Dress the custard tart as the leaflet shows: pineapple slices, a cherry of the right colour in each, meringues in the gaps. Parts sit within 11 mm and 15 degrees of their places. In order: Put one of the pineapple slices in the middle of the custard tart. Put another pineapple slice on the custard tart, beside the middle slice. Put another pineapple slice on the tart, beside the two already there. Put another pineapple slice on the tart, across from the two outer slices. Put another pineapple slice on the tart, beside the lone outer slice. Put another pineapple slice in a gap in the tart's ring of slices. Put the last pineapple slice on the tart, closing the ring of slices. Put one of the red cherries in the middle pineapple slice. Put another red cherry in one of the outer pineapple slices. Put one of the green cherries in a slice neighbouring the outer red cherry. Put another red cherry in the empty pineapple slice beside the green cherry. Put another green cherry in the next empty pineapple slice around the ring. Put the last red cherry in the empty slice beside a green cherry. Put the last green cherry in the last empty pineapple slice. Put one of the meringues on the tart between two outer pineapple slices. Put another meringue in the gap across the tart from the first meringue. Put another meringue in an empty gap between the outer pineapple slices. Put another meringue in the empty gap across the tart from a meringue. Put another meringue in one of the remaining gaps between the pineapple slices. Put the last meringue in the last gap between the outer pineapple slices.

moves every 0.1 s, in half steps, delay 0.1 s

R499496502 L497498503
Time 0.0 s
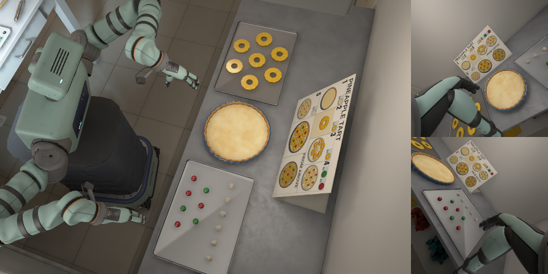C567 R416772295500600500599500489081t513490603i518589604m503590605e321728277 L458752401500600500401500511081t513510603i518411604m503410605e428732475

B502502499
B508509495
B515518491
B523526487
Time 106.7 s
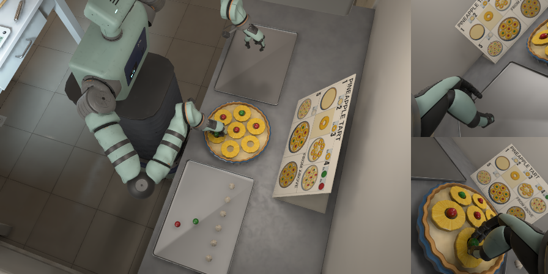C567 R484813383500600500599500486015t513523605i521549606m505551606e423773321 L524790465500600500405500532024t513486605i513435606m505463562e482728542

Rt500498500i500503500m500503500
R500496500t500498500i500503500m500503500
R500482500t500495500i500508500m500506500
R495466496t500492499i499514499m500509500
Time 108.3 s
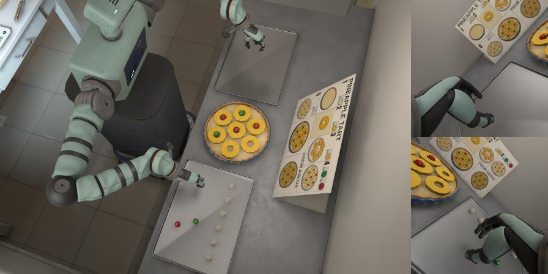C567 R461805330500600500594500465034t512516605i520563606m506562605e378735308 L524790464500600500405500532024t513486605i513435606m505463562e482728542

R454510401500512500500
R456512402498512499500
R459514410498512499500
R465518425499510502500
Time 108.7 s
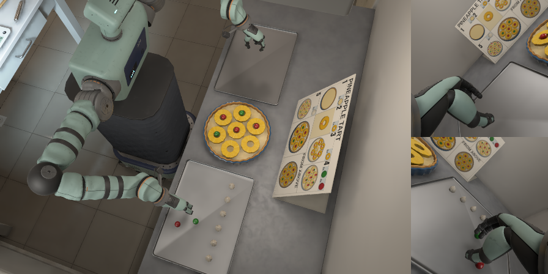C567 R452808308500600500590500457034t512516605i520563606m506562605e372720313 L524790464500600500405500532024t513486605i513435606m505463562e482728542

R475520449499506502500
R484518469500504500500
R491508485
R495500496
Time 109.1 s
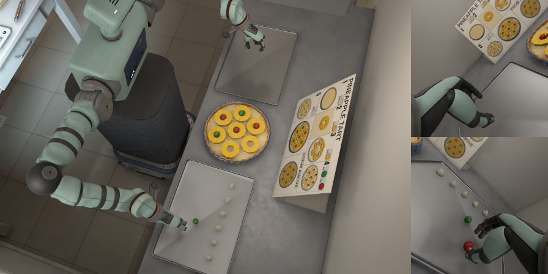C567 R447813298500600501588500453034t512516605i520563606m506562605e371720314 L524790464500600500405500532024t513486605i513435606m505463562e482728542

hold
hold
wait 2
R499498504
R501496506
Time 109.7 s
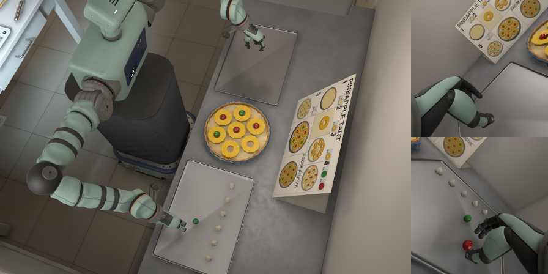C567 R447813297500600500588500453034t512516605i520563606m506562605e371720314 L524790464500600500405500532024t513486605i513435606m505463562e482728542

R499496504
hold
hold
R499510502t500505500i500497500m500497500
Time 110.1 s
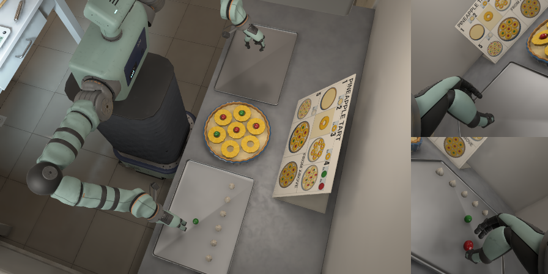C567 R447813298500600500588500453034t512516605i520563606m506562605e371720314 L524790464500600500405500532024t513486605i513435606m505463562e482728542

R499522502t500507500i500494500m500494500
R497522500t500507500
R497518500t500507500i500494500m500494500
R499508502t500506500i500494500m500494500
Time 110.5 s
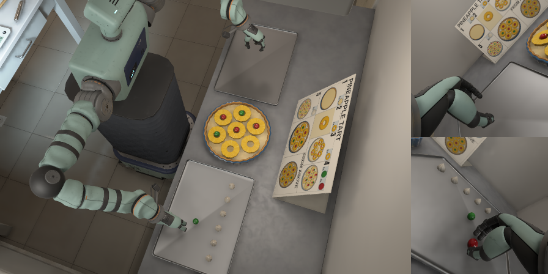C567 R447817298500600500588500453022t512522605i520557606m505557606e371724312 L524790464500600500405500532024t513486605i513435606m505463562e482728542

Rt500506500i500494500m500494500
Rt500501500i500494500m500499500
Rt500501499i500494500m500500499
Rt501508498i499498499m500496498
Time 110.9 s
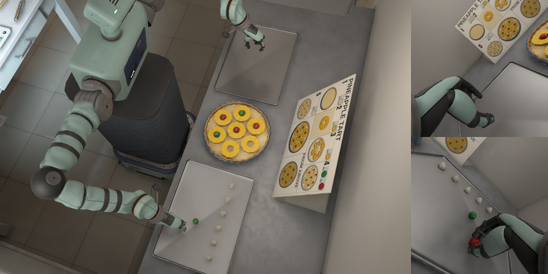C567 R448818298500600500588500453016t512524606i520552606m506554606e372725312 L524790464500600500405500532024t513486605i513435606m505463562e482728542

Rt501510498
Rt501509498
Ri500497499
hold
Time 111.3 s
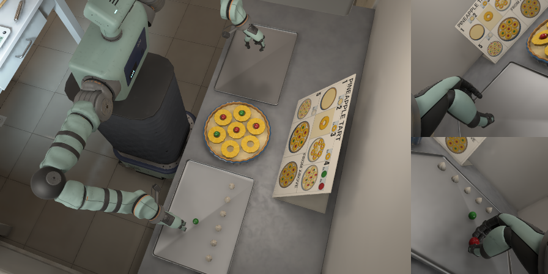C567 R448818298500600500588500453014t513526605i520552606m506553605e372725312 L524790464500600500405500532024t513486605i513435606m505463562e482728542

R499496502
R497482503
R499466504
R511456522500498500500
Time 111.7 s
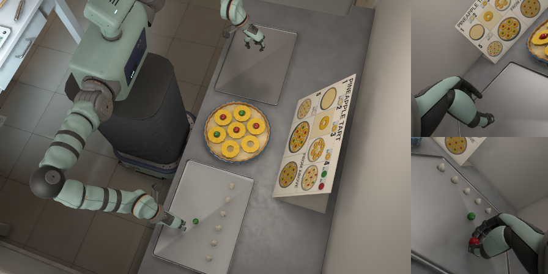C567 R448816298500600500588500453014t513526605i521552606m506553605e372724312 L524790464500600500405500532024t513486605i513435606m505463562e482728542

R526454541500494500500
R540460561500490500500
R551470577500488500500
R556476584500488500500
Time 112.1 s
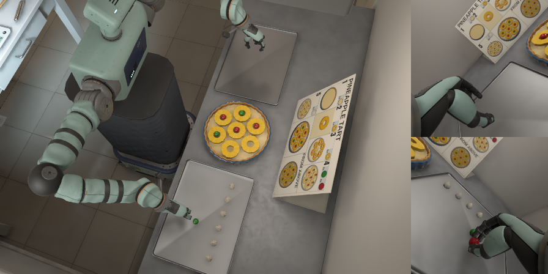C567 R455808308500600500590500457013t513526605i521552606m506553605e372721313 L524790464500600500405500532024t513486605i513435606m505463562e482728542

R557480585500488500500e532566477
R557486585501488498500
R557488588501488498500
R557490588500488500500
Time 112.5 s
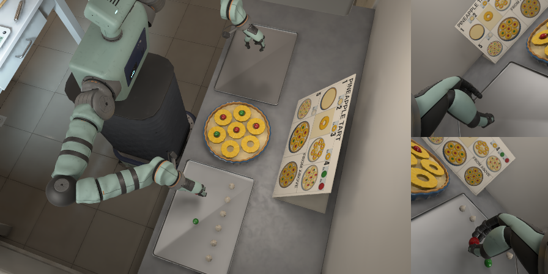C567 R467805326500600500594500466013t513526605i521552606m506553606e378734309 L524790464500600500405500532024t513486605i513435606m505463562e482728542

R559490586498488499500
R559494586500488497500
R557496588501488498500
R556498587500488500500
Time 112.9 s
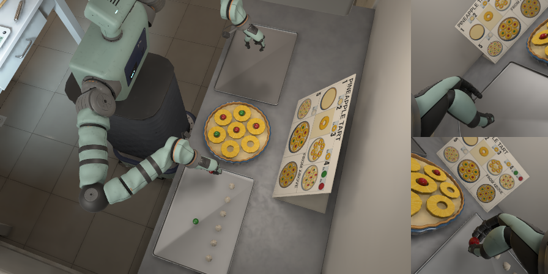C567 R481803345500600500597500474013t513526605i521552606m506553606e394751307 L524790464500600500405500531024t513486605i513435606m505463562e482728542

R556502584500488500500
R551506577501490498500
R542508565500490497500
R529512547
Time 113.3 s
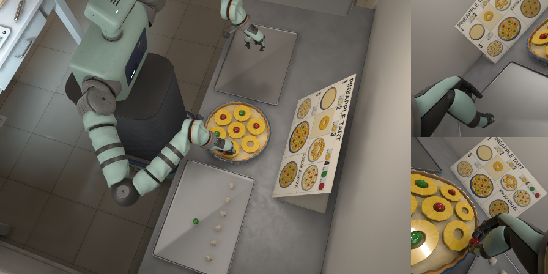C567 R493805363500600500598500483013t513526605i521552606m506553606e414763314 L524790464500600500405500531024t513486605i513435606m505463562e482728542

R517514529501496498500
R507508513
hold
hold
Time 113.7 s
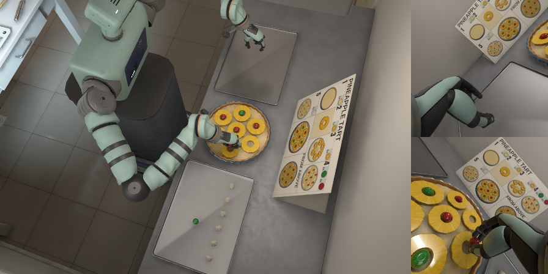C567 R497807369500600500599500485013t513526605i521552606m506553606e421767318 L524790465500600500405500532024t513486605i513435606m505463562e482728542

hold
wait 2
R497496497
hold
hold
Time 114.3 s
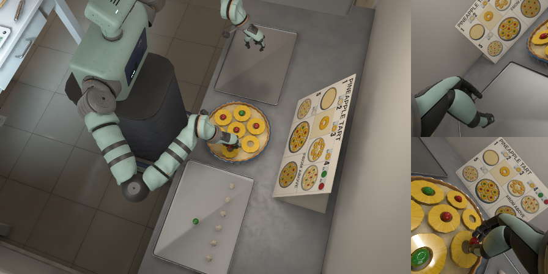C567 R497807368500600500599500485013t513526605i521552606m506553606e421767318 L524790464500600500405500532024t513486605i513435606m505463562e482728542

hold
R497510500499500502500
R497524500
R498524499
R498516499
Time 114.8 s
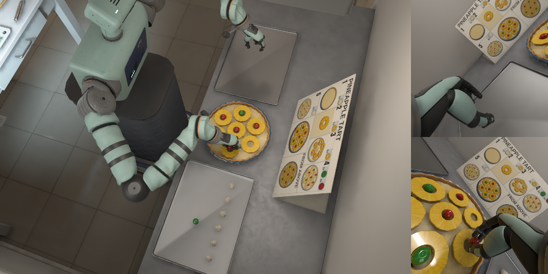C567 R496810368500600500599500485013t513526605i521552606m506553606e420768318 L524790464500600500405500532024t513486605i513435606m505463562e482728542

R497508500
hold
hold
Rt501504499i499497499
R497498500t500501500i500499500m500499500
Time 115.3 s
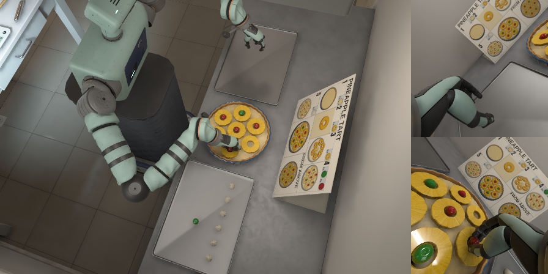C567 R496813368500600500599500485013t513526605i521552606m506553606e420770318 L524790464500600500405500532024t513486605i513435606m505463562e482728542

Rt500499500i500501500m500501500
Rt500499500i500502500m500502500
Rt500498500i500502500m500502500
R500496500t500497500i500503500m500503500
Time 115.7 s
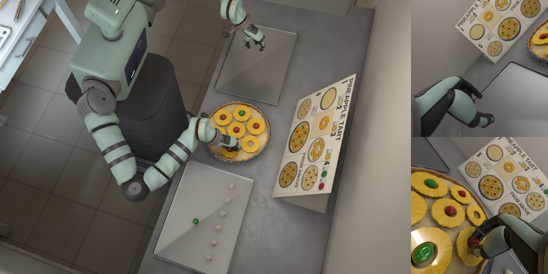C567 R496813368500600500599500485016t513525605i521553606m506555606e420770318 L524790464500600500405500532024t513486605i513435606m505463562e482728542

R500482500t500493500i500505500m500506500
R495466496t500491500i500508500m500508500
R485460477m500505500e485466483
R475464454t500497499
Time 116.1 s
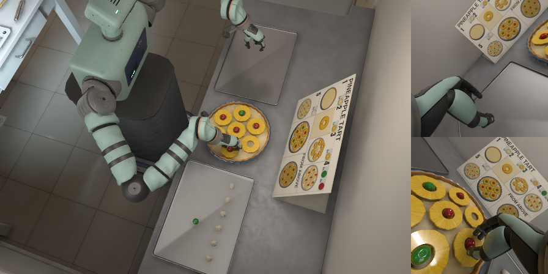C567 R496810368500600500599500485027t513520605i521558606m506560606e420768318 L524790464500600500405500532024t513486605i513435606m505463562e482728542

R464472430500502500500
R457482413i499500500
R455490407500502500500
R454496404
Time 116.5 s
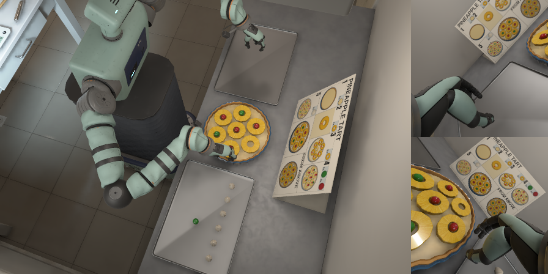C567 R491804356500600500599500484033t513517604i521562606m506562606e407759311 L524790464500600500405500532024t513486605i513435606m505463562e482728542

R453500405500504500500
R452502407
R452506407
R453508405500502500500
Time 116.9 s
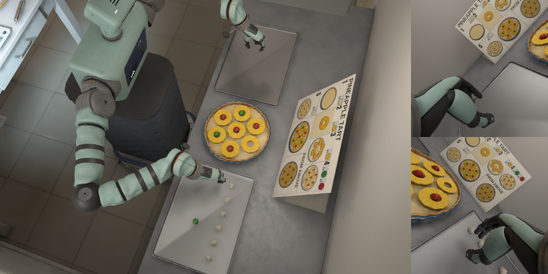C567 R481804335500600500598500483033t513517604i520562606m506562606e389747307 L524790464500600500405500532024t513486605i513435606m505463562e482728542

R455512407500504500500
R455514409
R459516418
R466518431499504502500
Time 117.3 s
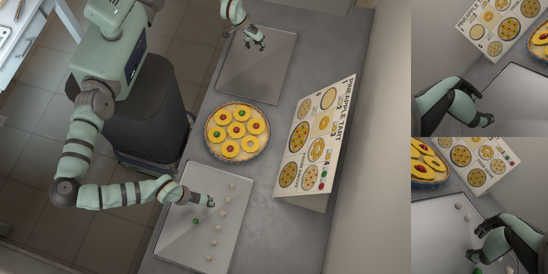C567 R470808312500600500598500481033t513517604i520562606m506562606e378736308 L524790464500600500405500532024t513486605i513435606m505463562e482728542

R475518451
R484518472
R492510488498500499500
hold
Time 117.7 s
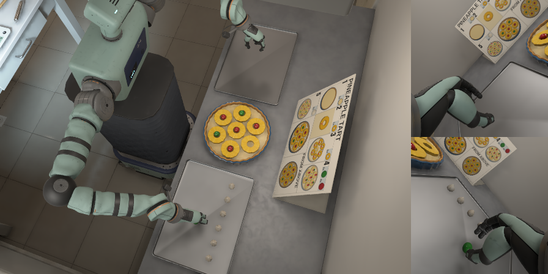C567 R464812300500600500598500480033t513517604i520562606m506562606e376735309 L524790464500600500405500532024t513486605i513435606m505463562e482728542

hold
hold
hold
hold
R499498504
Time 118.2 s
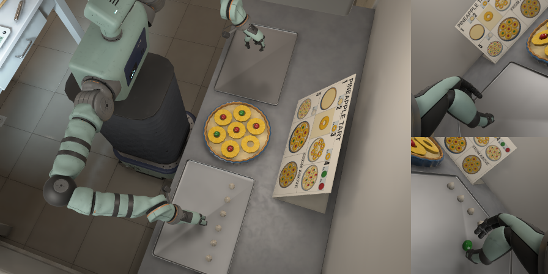C567 R464813300500600500598500480033t513517604i520562606m506562606e376735309 L524790464500600500405500532024t513486605i513435606m505463562e482728542

hold
hold
hold
R499508502t500504500i500493499m500494499
R499520502
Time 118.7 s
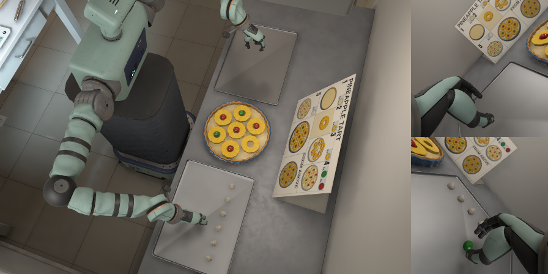C567 R464813300500600500598500480033t513517604i520562606m506562606e376735309 L524790464500600500405500532024t513486605i513435606m505463562e482728542

R499522502i500494500m500494500
R499518502t500504500i500496500m500495500
R499508502i500496500m500495500
Rt500503500i500495500m500495500
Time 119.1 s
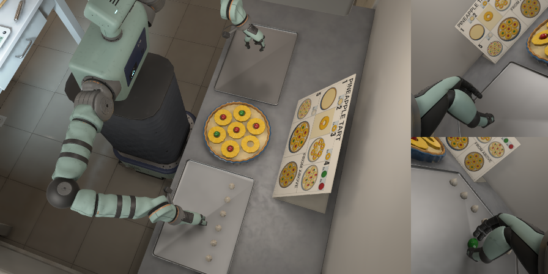C567 R464818300500600500598500480022t513521604i520555605m506556605e376739308 L524790464500600500405500532024t513486605i513435606m505463562e482728542

Rt500504500i500495500m500495500
Rt500502500i500495500m500499500
Rt500501500i500498500m499499500
Rt500504499i500499499m499497499
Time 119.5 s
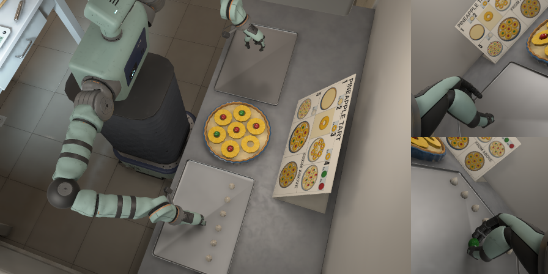C567 R464818300500600500598500480016t513523605i520550606m506552606e376739308 L524790464500600500405500532024t513486605i513435606m505463562e482728542

hold
Rt500506499i500498499m500496499
Rm500497499
R499494502
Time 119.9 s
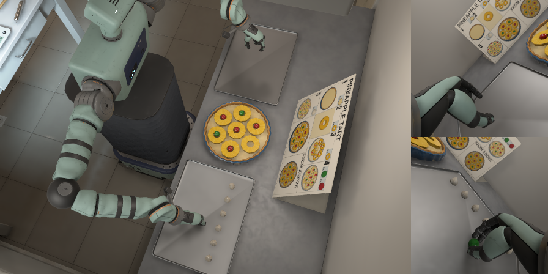C567 R464818300500600500598500480015t513523604i520550605m505551606e376739308 L524790464500600500405500532024t513486605i513435606m505463562e482728542

R499480502
R502466504
R512456520
R526454541500496500500
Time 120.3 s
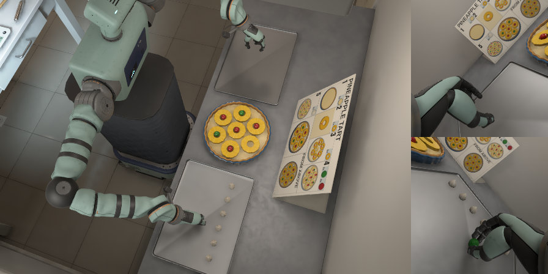C567 R464815300500600500598500479014t513523605i520550605m505551606e376737309 L524790464500600500405500532024t513486605i513435606m505463562e482728542

R542462565
R555470581502496501500
R559476586500494500500
R560480588500494500500e561552495
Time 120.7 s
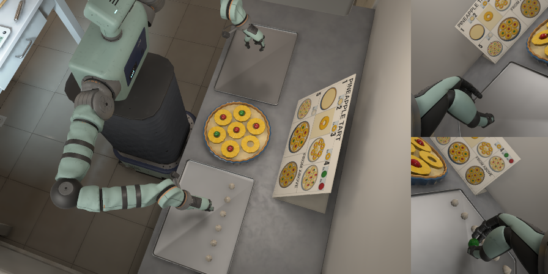C567 R473807313500600500598500482014t513523605i520550605m505551606e381740308 L524790464500600500405500531024t513486605i513435606m505463562e482728542

R561484590501494498500e574550501
R561486590501494498500e582550507
R559490589500494500500e587550514
R560492588e589550521
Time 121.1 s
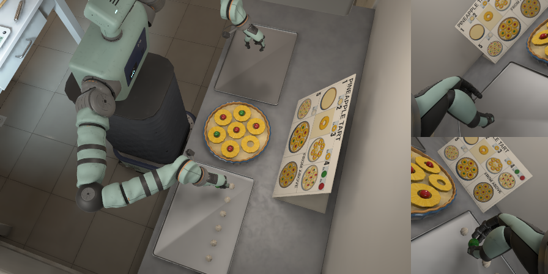C567 R487804332500600500599500486014t513523605i520550605m505551606e395751308 L524790464500600500405500532024t513486605i513435606m505463562e482728542

R562494589500496497500
R561496590501494498500
R559498589500494500500
R559500586498494499500
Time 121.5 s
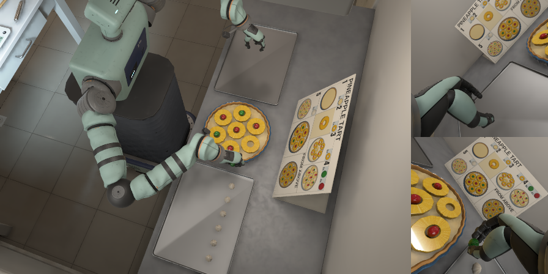C567 R501803352500600500599500490014t513523605i520550605m505551606e415760313 L524790464500600500405500531024t513486605i513435606m505463562e482728542

R552504578
R544508567501496498500
R531514548
R519514528
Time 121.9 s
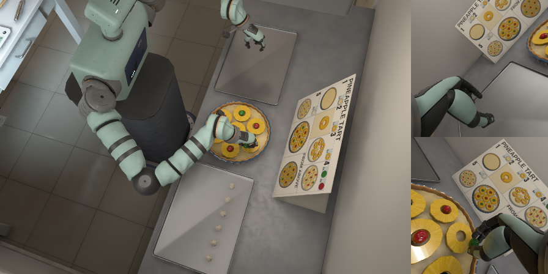C567 R512805367499600500600500493014t513523605i520550605m505551606e431765324 L524790465500600500405500531024t513486605i513435606m505463562e482728542

R507508513
hold
hold
hold
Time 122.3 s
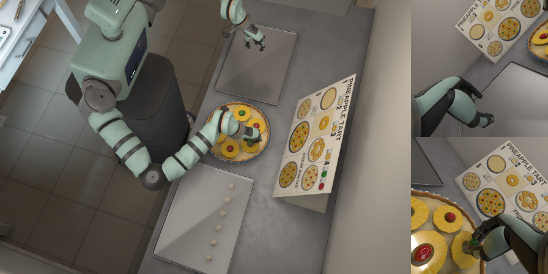C567 R516807373500600500600500494014t513523605i520550605m505551606e435767327 L524790465500600500405500532024t513486605i513435606m505463562e482728542

hold
hold
R497498497
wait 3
R500510500
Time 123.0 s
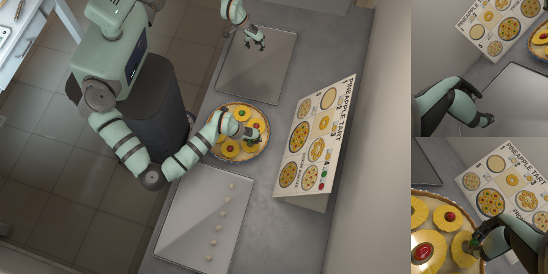C567 R516807373500600500600500494014t513523605i520550605m505551606e434767327 L524790465500600500405500532024t513486605i513435606m505463562e482728542

R501522498500498500500
R500522500
R500516500
R498508499
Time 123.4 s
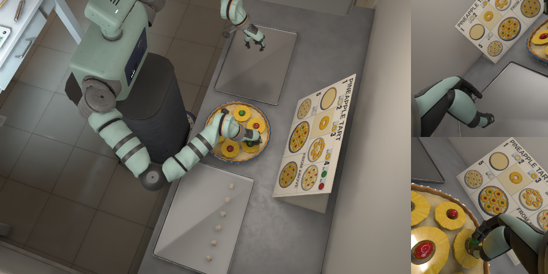C567 R516811373500600500600500495014t513523605i520550605m505551606e434770327 L524790465500600500405500532024t513486605i513435606m505463562e482728542

hold
hold
hold
R497498500t500502500m500498500
Rt501500500i500499500m500499500
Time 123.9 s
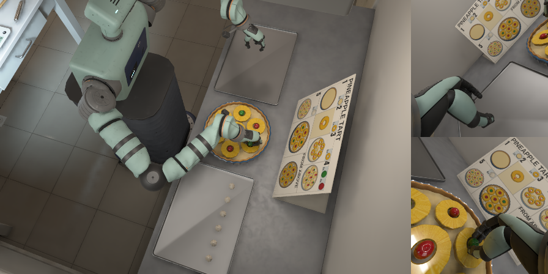C567 R516813372500600500600500495014t513523605i520550605m505551606e434770328 L524790465500600500405500532024t513486605i513435606m505463562e482728542

Rt500499500i500501500m500501500
Rt500499500i500502500m500502500
Rt500498500i500503500m500503500
R498496499t500497500i500504500m500504500
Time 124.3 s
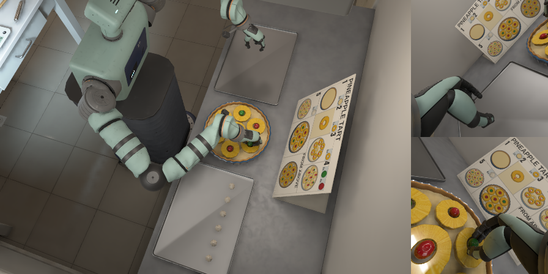C567 R516813372500600500600500495017t513522605i521550605m505551606e434770328 L524790465500600500405500532024t513486605i513435606m505463562e482728542

R498482499t500492499i500511500m500512499
R497466497t500494499
R487456481500490500500t500497500m500507500
R477454461500478500500
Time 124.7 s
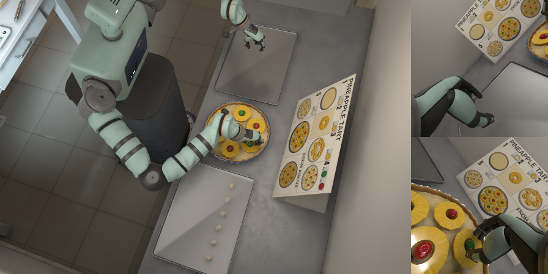C567 R516811372500600500600500495028t513517605i521557605m505559605e434769327 L524790464500600500405500532024t513486605i513435606m505463562e482728542

R472462446500472500500t500501500m500499500
R469472439500472500500m500499500
R473482447500478500500
R481488464500486500500
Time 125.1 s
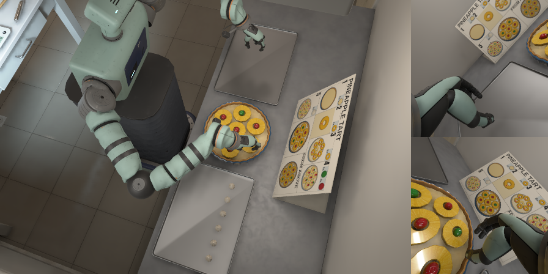C567 R511802362500600500599500514033t513516604i521562605m505562605e425763319 L524790464500600500405500532024t513486605i513435606m505463562e482728542

R490492481500492500500
hold
hold
hold
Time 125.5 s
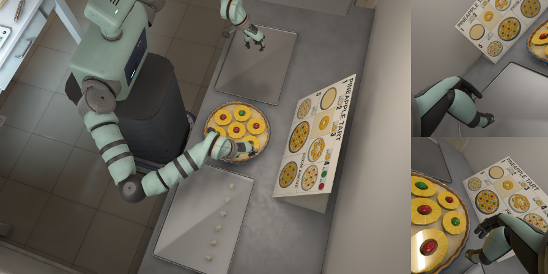C567 R509801356500600500598500521033t513516604i521562605m505562605e421761316 L524790464500600500405500532024t513486605i513435606m505463562e482728542

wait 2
Rt500497501i499504501m500496498
Rt500489502i497513502m499485489
Rt500480500i495521500m499475473
Rt500477498i494521498m500480465
Ri495515497m501489469
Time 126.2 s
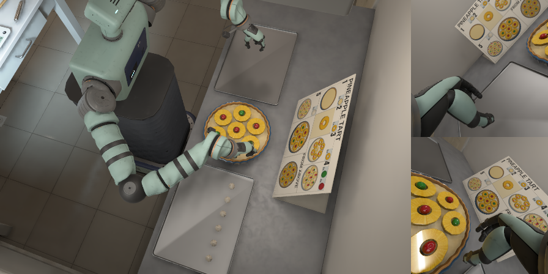C567 R509801356500600500598500521041t513507606i518574607m504547594e421761316 L524790464500600500405500532024t513486605i513435606m505463562e482728542

Rt500490498
hold
Rm500500497
R498496499t500507501i500498501
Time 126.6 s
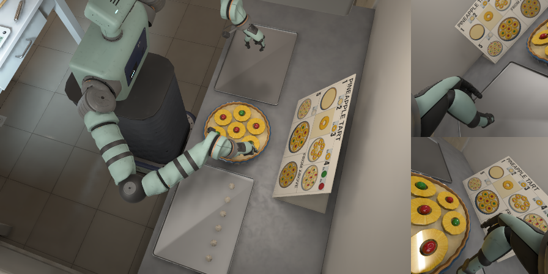C567 R509801356500600500598500521060t513490603i513589604m505536563e421761316 L524790464500600500405500532024t513486605i513435606m505463562e482728542

R497490495500496500500t500513501i500492501
R493484489500490500500t500515501i500489501
R486488479500486500500t500512500i500489500
R481498469500484500500t500512500i500488500
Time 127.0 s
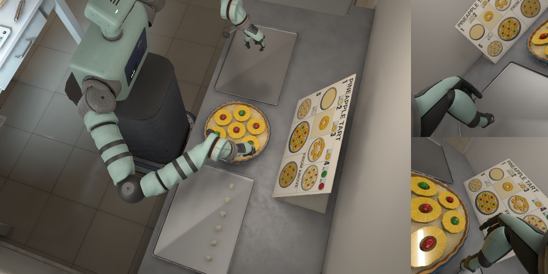C567 R508799355500600500597500526043t513502605i513579605m505537562e420760315 L524790464500600500405500532024t513486605i513435606m505463562e482728542

R479508460500480500500t500514500i500487500
R477514455502474501500t500508500i500487500
R475520454500474500500t500504500i500495500
R475522454500474500500t500502500i500495500
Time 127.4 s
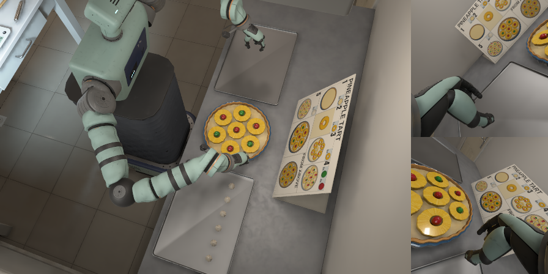C567 R503802346500600500591500542023t513515605i513565605m505537562e414760313 L524790464500600500405500532024t513486605i513435606m505463562e482728542

R477526455500474500500
R479528460500474500500t500500499i500498500
R479528465499476502500t500503499i500496499m500500498
R484526472499480502500t500501500i500499500m500500501
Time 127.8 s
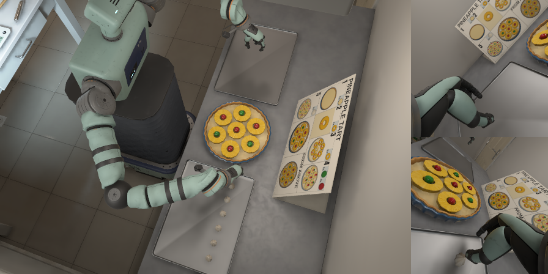C567 R499808336500600500581500558020t513516604i513562605m505537562e409763312 L524790464500600500405500532024t513486605i513435606m505463562e482728542

R490522481500484500500t500503500i500497500m500500499
R493514492500490500500t500503500m500500498
R494506498t500501500i500499500m500500501
R497500500t500499500i500502500
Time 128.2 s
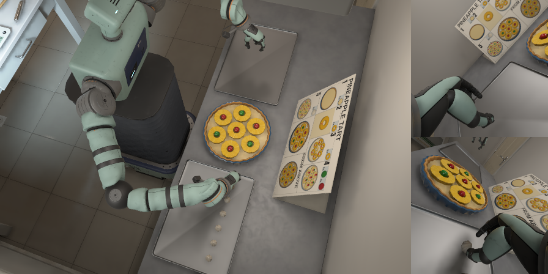C567 R497813333500600500575500566017t513519604i513559605m505537561e408766313 L524790464500600500405500532024t513486605i513435606m505463562e482728542

R499498502498500499500m500500502
hold
Ri499500500
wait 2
R499496502
